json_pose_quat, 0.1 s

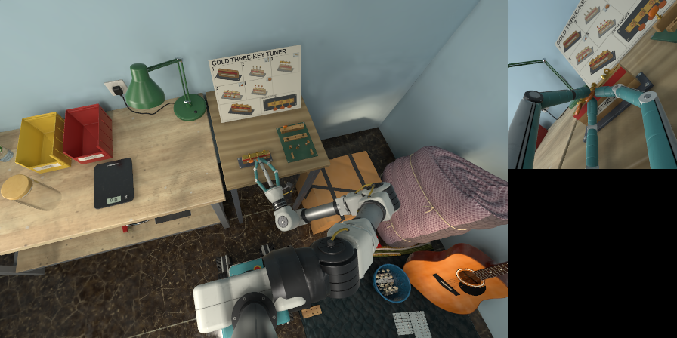R 510 -164 54, 99 15 5, 7 -15 -99, 7, tips 0 -10 199, 8 5 199, -9 5 199. Base. Camera 39 -24 1052, 40 -10 -91, -24 -97 0
{"arm": {"position": [0.510, -0.164, 0.054], "rotation": [0.508, -0.557, 0.409, -0.514], "gripper": 0.007, "thumb": [0.000, -0.010, 0.199], "index": [0.008, 0.005, 0.199], "middle": [-0.009, 0.005, 0.199]}, "base": [0.000, 0.000, 0.000]}

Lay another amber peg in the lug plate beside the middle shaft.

{"arm": {"position": [0.514, -0.164, 0.054], "rotation": [0.509, -0.557, 0.409, -0.513], "gripper": 0.000, "thumb": [0.000, -0.005, 0.198], "index": [0.007, 0.002, 0.198], "middle": [-0.008, 0.001, 0.199]}}
